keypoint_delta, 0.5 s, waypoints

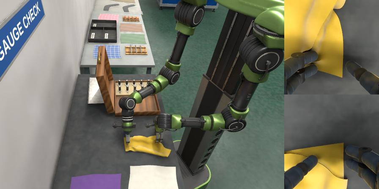R -18 992 719, 0 100 0, -12 0 99, 42, tips 0 -30 145, 12 29 147, -12 29 147. L 164 992 744, 0 100 1, -12 -1 99, 42, tips 0 30 146, 12 -29 147, -12 -29 147. Base. Camera 1015, 5 66 75, 100 -7 0

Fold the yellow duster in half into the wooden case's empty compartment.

R500505499499500505500500496t500500500i500500500m500500500 L501505501501499495500499504t500500499i500501499m500499500 B500500500
